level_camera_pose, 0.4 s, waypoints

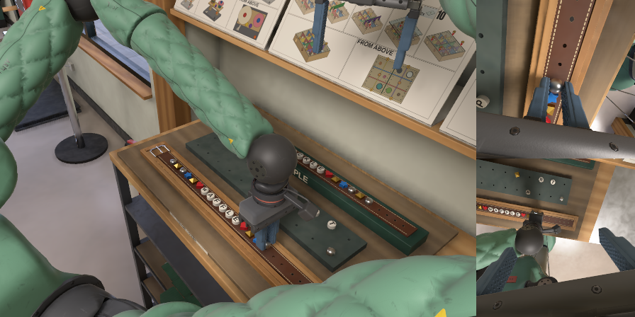R 179 223 572, 0 100 0, 88 0 -47, 110. L 64 622 560, 1 100 0, -79 0 -62, 18. Camera 683, 1 59 80, 100 -1 0
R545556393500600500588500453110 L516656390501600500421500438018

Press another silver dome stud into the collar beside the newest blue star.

L516659390501600500421501438000
